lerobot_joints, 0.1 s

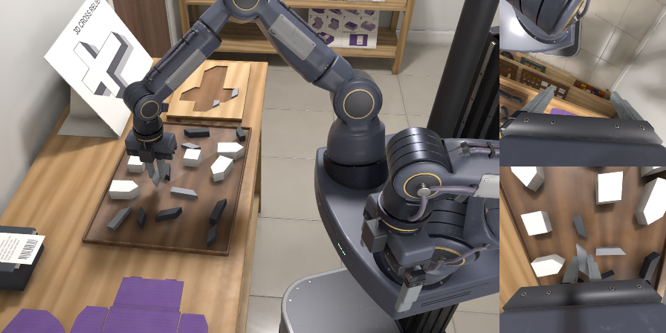R joints 17 45 18 83 -40 59 -47, 541 -266 70, 0 0 -100, -91 42 0, 16. L joints -34 -26 -17 120 -27 92 20, 230 279 296, 0 0 -100, 0 100 0, 110. Torso joints 463. Base. Camera 534 646 930, -18 -70 -69, -97 26 -1
{"right_j1.pos": 17.2, "right_j2.pos": 44.7, "right_j3.pos": 18.4, "right_j4.pos": 83.2, "right_j5.pos": -39.5, "right_j6.pos": 58.9, "right_j7.pos": -46.8, "right_grip.pos": 15, "left_j1.pos": -34.1, "left_j2.pos": -26.4, "left_j3.pos": -17.2, "left_j4.pos": 120.3, "left_j5.pos": -26.5, "left_j6.pos": 91.9, "left_j7.pos": 19.7, "left_grip.pos": 100, "t1.pos": 462.9, "forward.pos": 0.0, "left.pos": 0.0, "turn_left.pos": 0.0}

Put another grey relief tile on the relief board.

{"right_j1.pos": 22.9, "right_j2.pos": 40.1, "right_j3.pos": 18.6, "right_j4.pos": 87.9, "right_j5.pos": -38.3, "right_j6.pos": 57.1, "right_j7.pos": -42.7, "right_grip.pos": 8, "left_j1.pos": -34.1, "left_j2.pos": -26.4, "left_j3.pos": -17.2, "left_j4.pos": 120.4, "left_j5.pos": -26.5, "left_j6.pos": 91.9, "left_j7.pos": 19.8, "left_grip.pos": 100, "t1.pos": 463.2, "forward.pos": 0.1, "left.pos": -0.3, "turn_left.pos": 0.0}
